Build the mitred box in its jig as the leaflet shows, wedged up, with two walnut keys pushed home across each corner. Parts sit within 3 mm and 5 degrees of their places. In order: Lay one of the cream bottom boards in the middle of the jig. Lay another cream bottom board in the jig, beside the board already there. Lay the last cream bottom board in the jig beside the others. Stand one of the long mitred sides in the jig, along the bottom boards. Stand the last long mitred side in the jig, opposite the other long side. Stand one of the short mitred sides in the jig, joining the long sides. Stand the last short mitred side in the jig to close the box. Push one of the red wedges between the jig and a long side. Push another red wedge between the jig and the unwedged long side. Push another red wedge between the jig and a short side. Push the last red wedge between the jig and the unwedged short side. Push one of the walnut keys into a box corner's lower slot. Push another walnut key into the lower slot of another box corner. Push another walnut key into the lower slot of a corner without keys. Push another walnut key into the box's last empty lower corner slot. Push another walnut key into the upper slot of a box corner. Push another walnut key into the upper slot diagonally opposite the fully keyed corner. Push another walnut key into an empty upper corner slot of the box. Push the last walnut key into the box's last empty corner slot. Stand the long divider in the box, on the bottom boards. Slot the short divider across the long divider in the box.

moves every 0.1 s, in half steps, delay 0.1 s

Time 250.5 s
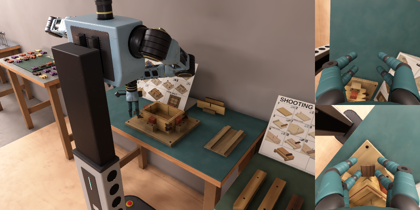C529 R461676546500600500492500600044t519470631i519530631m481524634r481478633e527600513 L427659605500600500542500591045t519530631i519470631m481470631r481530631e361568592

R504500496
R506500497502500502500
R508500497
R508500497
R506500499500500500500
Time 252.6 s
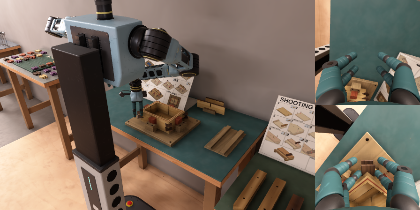C529 R467677546500600500492500600044t519470631i519530631m481524634r481478633e532599511 L427659605500600500542500591045t519530631i519470631m481470631r481530631e361568592

L500348496
L498336496
L500332496
L500332496
L500332496
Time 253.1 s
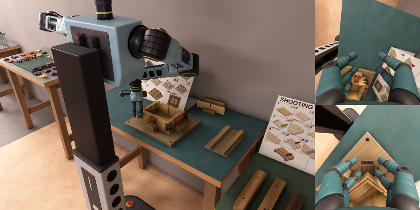C529 R467677546500600500492500600044t519470631i519530631m481524634r481479633e532599511 L428632605500600501542499591044t519530631i519470631m481470631r481530631e355560586

L500340496
L498384496
L500436496
R502500498 L500476496
hold
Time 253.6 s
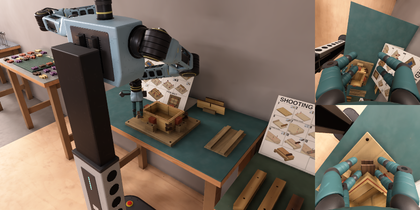C529 R467677546500600500492500600044t519470631i519530631m481524634r481479633e532599511 L427604605500600501542499591044t519530631i519470631m481470631r481530631e354558585

hold
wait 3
L502498496
hold
hold
L502498496
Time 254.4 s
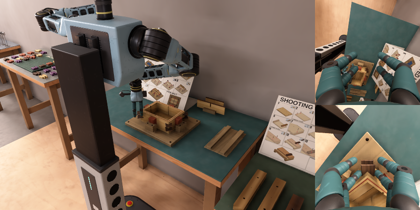C529 R467677546500600500492500600044t519470631i519530631m481524634r481479633e532599511 L428603605500600500542500591044t519530631i519470631m481470631r481530631e355558585

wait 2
Rm500495499r500505499
Rm500501500r500501500
R500498498t500498500i500502500m500502500r500498500e498506498
R498494498t500495500i500505500m500504500r500496500
R494484495t500498500i500502500
R492466495t500501500i500498500m500504499r500496499
R490424497t500503500i500497500m500506498r500492498
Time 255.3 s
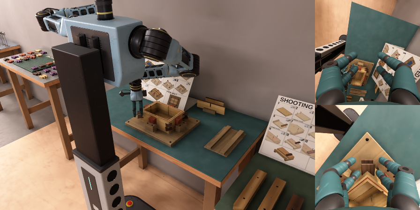C529 R467675546499600500492500600050t519467631i519533631m481528634r481475633e532599511 L428603605500600500542500591044t519530631i519470631m481470631r481530631e355558586

R488382497m500503498r500494498
R490350497m500501498r500497499
R494336495m500499499e512444523
R498332496
R500330496m500499500
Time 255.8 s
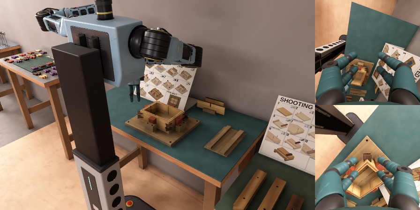C529 R465649546499600501492499600044t519469631i519530631m481531631r481469631e535591514 L428603605500600500542500591044t519530631i519470631m481470631r481530631e355558585

R500330496
R500330496e503390532
R500330496r500501500e501360530
R498338496e500354520 Le500504502
R496384496e497394510
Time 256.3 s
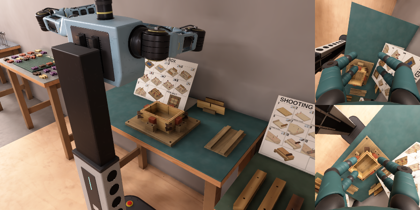C529 R465615546499600501492499600044t519470631i519530631m481530631r481470631e537573519 L428603605500600500542500591044t519530631i519470631m481470631r481530631e355558585

R499436494e496446504
R498476496
R500492496
hold
hold
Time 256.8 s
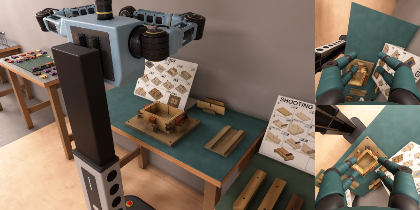C529 R465603546500600500492500600044t519470631i519530631m481530631r481470631e536560520 L428603605500600500542500591044t519530631i519470631m481470631r481530631e355558586

hold
hold
R501500494
hold
R503500494
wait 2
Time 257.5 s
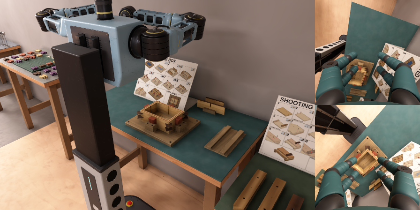C529 R465603546500600500492500600044t519470631i519530631m481530631r481470631e537560520 L428603605500600500542500591044t519530631i519470631m481470631r481530631e355558586

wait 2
R500504496 L500504496
R500512496e498512502 L500512496e500514500
R500524496e498526502 L500524496e500528500
R500538496e498538502 L500536496e500542500
R500548498e498548502 L500548498e500550500
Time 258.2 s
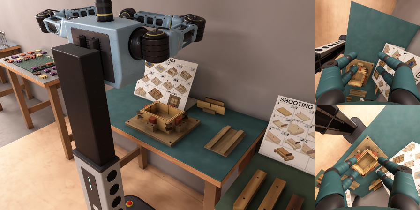C529 R465606545500600500492500600044t519470631i519530631m481530631r481470631e537562520 L428606605500600500542500591044t519530631i519470631m481470631r481530631e355560585

R500560498e498556502 L500558498e500556500
R500568498e500564500 L500568498e498558500
R500566496e500562500 L500566496e500556500
R500556496e500556500 L500556496e500554500
R500552496e500552500 L500552496e500554500
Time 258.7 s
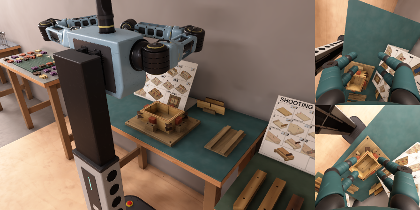C529 R465620546500600500492500600044t519470631i519530631m481530631r481470631e537575520 L428620605500600500542500591044t519530631i519470631m481470631r481530631e355573585

R500552496e498554502 L500552496e500556500
R500556496e498556502 L500554496e500556500
R500558496e498558502 L500556496e500556500
R500554496e498556502 L500554496e500556500
R500554496e498556500 L500554496e500556500
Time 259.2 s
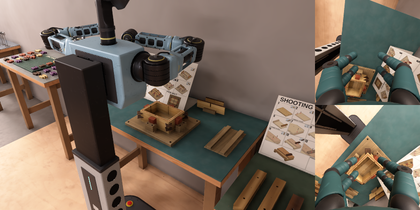C529 R465630545500600500492500600044t519470631i519530631m481530631r481470631e537584520 L428630605500600500542500591044t519530631i519470631m481470631r481530631e355582585

R500556498e498556500 L500554496e500558500
R500558498e498558502 L500556498e500560500
R500560498e498560500 L500558498e500560500
R500558496e500560500 L500558498e500562500
R500558496e500560500 L500558496e500562500
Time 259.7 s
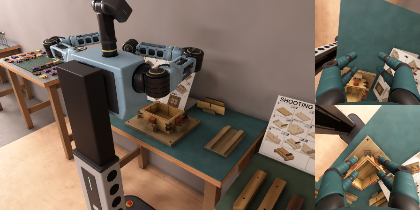C529 R465642546500600500492500600044t519470631i519530631m481530631r481470631e537596520 L428642605500600500542500591044t519530631i519470631m481470631r481530631e355594585

R500560496e500562500 L500560496e500562500
R500558496e498560502 L500558496e500560500
R500558498e498560502 L500558496e500560500
R500558498e498560502 L500556498e500560500
R500554498e498558500 L500552498e502560502
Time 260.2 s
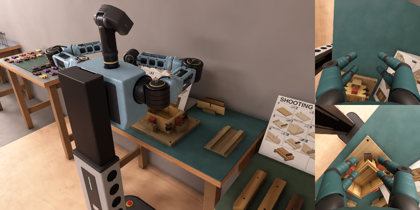C529 R465656545500600500492500600044t519470631i519530631m481530631r481470631e537611520 L428656605500600500542500591044t519530631i519470631m481470631r481530631e355609585

R500546496e498554502 L500544498e502560502
R500534496e498542502 L500534496e502548502
R500522496 L500522496e502532502
hold
hold
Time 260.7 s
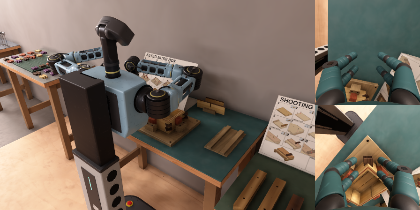C529 R465662545500600500492500600044t519470631i519530631m481530631r481470631e537619520 L428662605500600500542500591044t519530631i519470631m481470631r481530631e355617586

hold
hold
R534502505500534500500t500511500i500489500m500489500r500511500
R567504512500566500500t500513500i500488500m500487500r500513500
R595506516500592500500t500509500i500492500m500491500r500508500
R603506517500600500500t500507498i500489498m500489497r500512497
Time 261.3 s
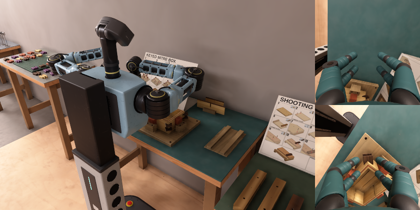C529 R469663546500600500507500600029t519478632i519523631m481523632r481477632e540619518 L428663605500600500542500591044t519530631i519470631m481470631r481530631e355618586

R605504519500602500500t500502500i500497500m500497500r500503500
R603504519500602500500t500507498i500492497m500491497r500510497
R605504519500604498500t500499500i500500501m500501500r500500501
R605506519498604498500t500499501i500502501m500502501r500498501
R605506519498604498500t500497501
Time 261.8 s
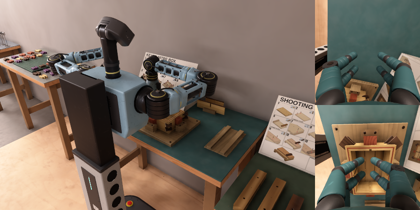C529 R490664551499600500571501570012t519486630i519514630m481513630r481487630e552620506 L428663605500600500542500591044t519530631i519470631m481470631r481530631e355618585

R605506519500602498500
R605504519500602498500i500501500r500498500
R605504517500602498500
R605504517500602498500
R605506517500602498500
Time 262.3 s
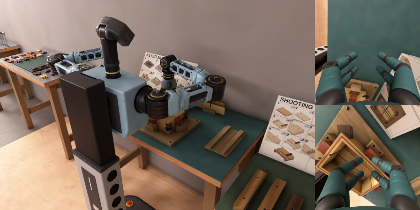C529 R514665556499600500600501496018t519483631i519517631m481517631r481483631e559621493 L428663605500600500542500591044t519530631i519470631m481470631r481530631e355618585

R605506519500602498500
R605504519500604498500
R605504519500604498500
R605504519500602498500
R605504519502602498500
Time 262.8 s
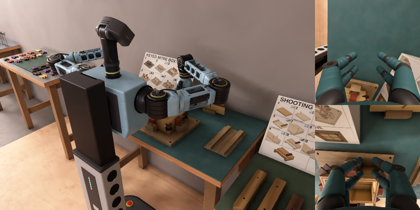C529 R534666560499600499576500435018t519483631i519517631m481517631r481483631e561621489 L428663605500600500542500591044t519530631i519470631m481470631r481530631e355618585

R605504519502602498500
R605504519502602498500
R605504519500602498500
R603504521500602498500
R603504521500602498500
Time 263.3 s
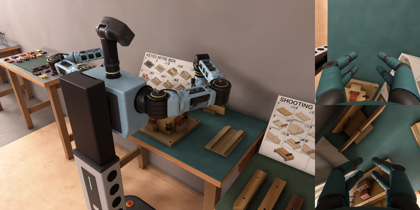C529 R556668564499600500512500401018t519483631i519517631m481517631r481483631e561621488 L428663605500600500542500591044t519530631i519470631m481470631r481530631e355618585

R601506521500600498500
R593512518500594498500
R569532512500570496500
R541550508500544496500
R520546502
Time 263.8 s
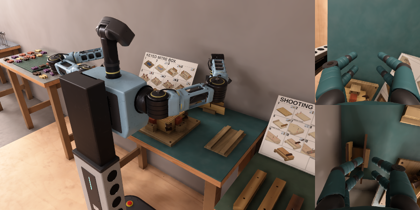C529 R576670569499600499447499415018t519483631i519517631m481517631r481483631e559622494 L428663605500600500542500591044t519530631i519470631m481470631r481530631e355618585

R506528501
hold
hold
hold
hold
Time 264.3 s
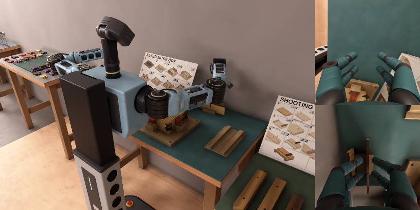C529 R578676569500600500439500421018t519483631i519517631m481517631r481483631e558624495 L428663605500600500542500591044t519530631i519470631m481470631r481530631e354618585

hold
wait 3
R498522498
R498544498502502500500
R498558498
R498554498
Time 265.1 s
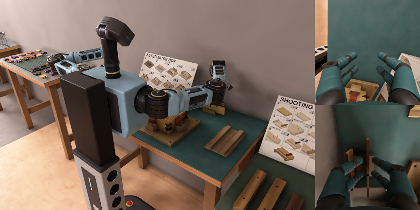C529 R578680569500600500439500421018t519483631i519517631m481517631r481483631e558625495 L428663605500600500542500591044t519530631i519470631m481470631r481530631e355618585

R498536498500500500500
R498520496
hold
hold
hold
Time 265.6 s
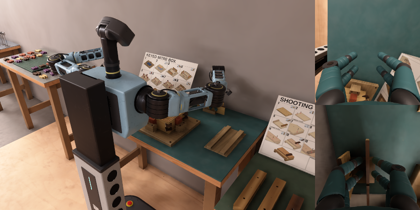C529 R578686569500600500439500421018t519483631i519517631m481517631r481483631e558628495 L428663605500600500542500591044t519530631i519470631m481470631r481530631e354618585

R500498498t500505500i500495500m500495500r500505500
hold
Rt500505500m500495500r500505500
Rt500505500i500495500m500495500r500505500
Rt500505500i500495500m500495500r500505500
Rt500505500i500495500m500495500r500505500
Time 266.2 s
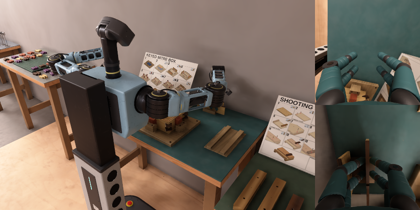C529 R578686569500600500439500421006t519490631i519511631m481511631r481489631e558628495 L428663605500600500542500591044t519530631i519470631m481470631r481530631e355618585

Rt500501500i500499500m500499500r500505500
Rt500507496i500489495m500488494r500511495
Rt500515492i500478488m500476487r500522488
Rt500520488i500469480m500468479r500529480
Rt500519489m500469480
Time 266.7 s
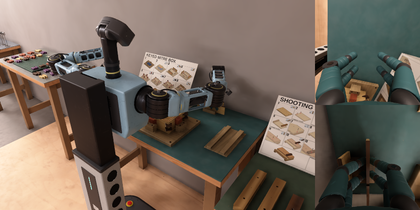C529 R578686569500600500439500421000t519493630i519509631m481509631r481492631e558628495 L428663605500600500542500591044t519530631i519470631m481470631r481530631e355618585

R498488496i500471481
R498474496t500518490
R500450498
R495434492
R467430461e522468458
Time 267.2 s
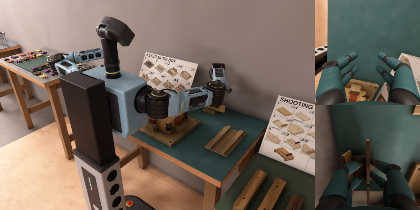C529 R578682569500600500439500421000t519493630i519509630m481508631r481493631e558627495 L428663605500600500542500591044t519530631i519470631m481470631r481530631e355618585

R436436426
R408446404
R390452400
R373460417498502502500
R359466437496504502500
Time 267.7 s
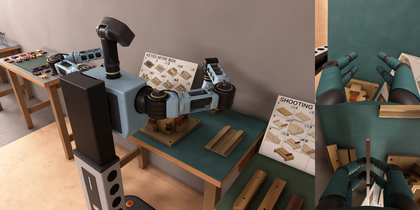C529 R563669555501600501439502421000t519493630i519509630m481508631r481493631e564622480 L428663605500600500542500591044t519530631i519470631m481470631r481530631e354618585

R350472453
R347474459496504502500
R345474458496504500500
R345472458
R343472458496504500500e487478555
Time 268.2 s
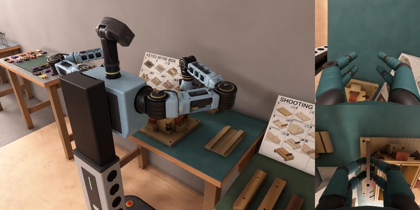C529 R532664546503600500437502423000t519493630i519509630m481508631r481493631e564620477 L428663605500600500542500591044t519530631i519470631m481470631r481530631e355618585

R349476461
R376498467496504500500
R412518474494502499500
R451522484496502500500 L500498498
hold
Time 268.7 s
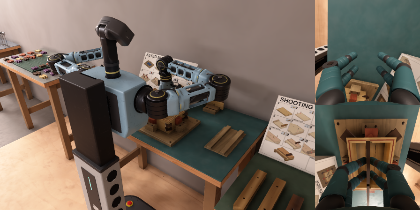C529 R507662539505600497435501424000t519493630i519509630m481508631r481493631e561617489 L428663605500600500542500591044t519530631i519470631m481470631r481530631e355618585

hold
hold
hold
hold
R500500498
R500502500498498502500
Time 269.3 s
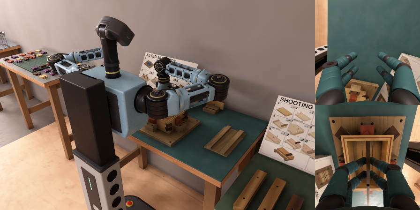C529 R505663539504600497435500424000t519493630i519509630m481508631r481493631e560617491 L428663605500600500542500591044t519530631i519470631m481470631r481530631e355618585

Rt500517491m500469479
R500504498
R500504498500500502500
R500506496
R500508496
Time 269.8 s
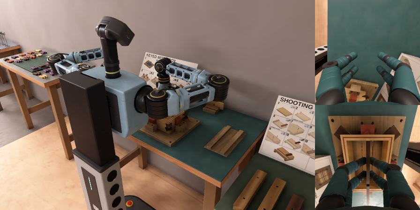C529 R505664539503600496435498424000t519493630i519509630m481508631r481493631e560618491 L428663605500600500542500591044t519530631i519470631m481470631r481530631e355618585

R500510496
R498510498
R496506500
R496502502
R496500502
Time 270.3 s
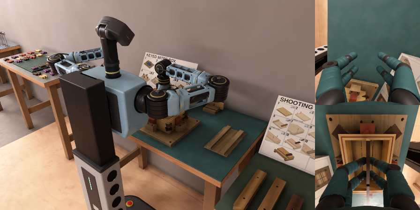C529 R505666539503600495435498424000t519493630i519509630m481508631r481493631e560619491 L428663605500600500542500591044t519530631i519470631m481470631r481530631e355618585

R500500498
hold
hold
hold
hold
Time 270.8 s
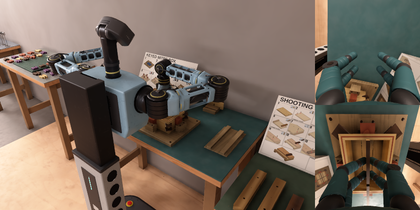C529 R505666539503600496435498424000t519493630i519509630m481508631r481493631e560619491 L428663605500600500542500591044t519530631i519470631m481470631r481530631e355618585

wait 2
R500502496
R500504496504500502500
R500506496504500504500
R502508496505500506500
R502510496
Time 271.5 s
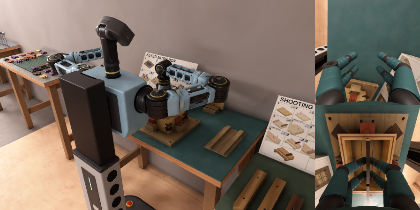C529 R505667539502600497435499424000t519493630i519509630m481508631r481493631e561620490 L428663605500600500542500591044t519530631i519470631m481470631r481530631e355618585

R500512496504500504500
R500514496
R500514496
R500514496
R500514496
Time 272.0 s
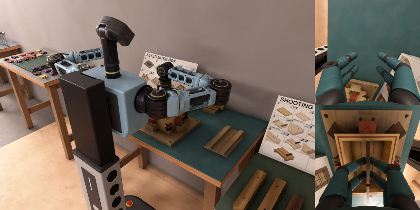C529 R505669539499600499435498424000t519493630i519509630m481508631r481493631e561622487 L428663605500600500542500591044t519530631i519470631m481470631r481530631e355618585

R500514496
R500514498
R500514498
R500514498
R500514496
